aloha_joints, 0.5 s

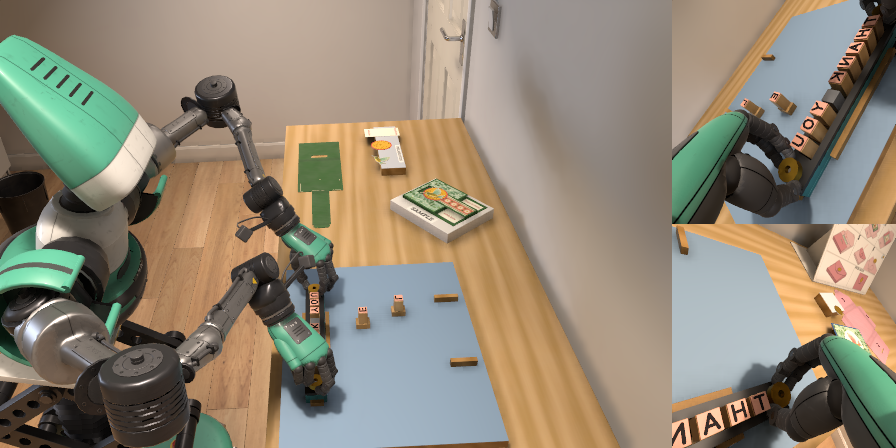R joints 123 49 -111 129 63 -99 123, 478 -188 59, 3 -2 -100, 70 -72 4, 20, tips 15 29 124, 24 63 125, 7 64 125, -10 43 56, -22 42 51. L joints 126 52 -115 130 60 -50 60, 480 63 60, 6 -2 -100, -86 51 -6, 20, tips 15 -28 124, 24 -64 125, 6 -63 125, -10 -43 56, -22 -42 51. Torso joints 153. Base. Camera 511 -934 899, 2 83 -56, 100 -4 -3
[2.205, 0.900, -2.006, 2.264, 1.046, -0.880, 1.054, 0.21, 0.015, -0.028, 0.124, 0.024, -0.064, 0.125, 0.006, -0.063, 0.125, -0.010, -0.043, 0.056, -0.022, -0.042, 0.051, 2.142, 0.863, -1.930, 2.245, 1.092, -1.728, 2.155, 0.20, 0.015, 0.029, 0.124, 0.024, 0.063, 0.125, 0.007, 0.064, 0.125, -0.010, 0.043, 0.056, -0.022, 0.042, 0.051, 0.153, 0.000, 0.000, 0.000]

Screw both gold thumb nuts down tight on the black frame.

[2.215, 0.845, -1.995, 2.290, 0.979, -1.022, 1.299, 0.23, 0.015, -0.027, 0.124, 0.024, -0.065, 0.125, 0.006, -0.064, 0.125, -0.010, -0.043, 0.056, -0.021, -0.041, 0.051, 2.164, 0.939, -1.944, 2.306, 1.027, -1.636, 1.992, 0.22, 0.015, 0.028, 0.124, 0.025, 0.064, 0.125, 0.007, 0.065, 0.125, -0.011, 0.044, 0.055, -0.022, 0.042, 0.051, 0.151, 0.000, 0.000, 0.000]
